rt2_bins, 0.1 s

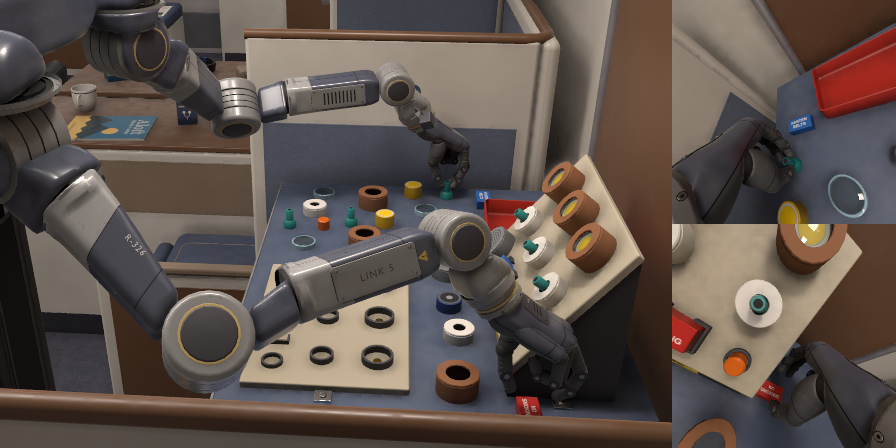R 679 -156 56, 0 0 -100, 100 -6 0, 42, tips 15 18 124, 24 75 125, 6 75 125, -10 40 66, -22 39 60. L 604 506 36, 0 1 -100, -94 -34 0, 8, tips 15 -34 124, 24 -58 125, 6 -58 125, -10 -40 66, -21 -39 59. Base. Camera 489 -989 699, -6 89 -46, 100 7 0

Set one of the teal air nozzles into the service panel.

0 128 128 128 128 128 128 143 128 128 128 128 128 128 128 128 128 128 128 128 128 128 128 128 128 128 128 128 128 255 128 128 128 128 128 128 128 128 128 128 128 128 128 128 128 128 128 128
